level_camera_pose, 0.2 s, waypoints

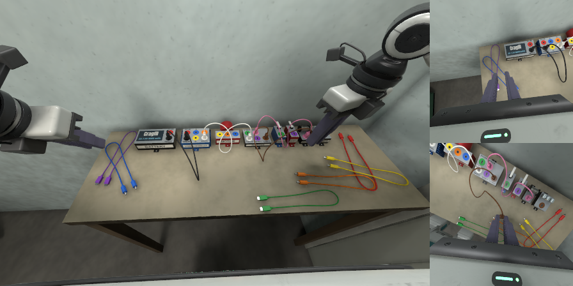R 279 327 289, -5 100 7, 93 2 37, 12. L -304 299 252, -2 88 47, 100 1 4, 21. Base. Head -2 50. Camera 1335, 0 76 65, 100 0 0
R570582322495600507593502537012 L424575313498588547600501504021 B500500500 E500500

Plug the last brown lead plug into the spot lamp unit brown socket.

R577584323489599511582503557000
